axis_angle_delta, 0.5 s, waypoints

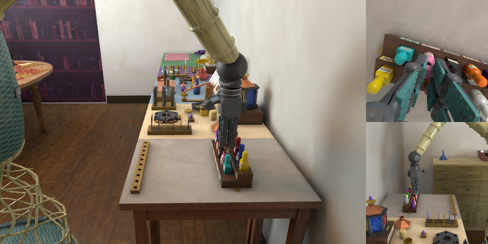R 800 -241 112, 0 -1 -100, 30 95 -1, 12. Camera 431 -911 494, 29 87 -39, 95 -32 0

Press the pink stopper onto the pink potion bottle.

position: 0.0 0.2 -2.3; rotation: -0.38 -0.27 0.88 0.6; gripper: 0.0
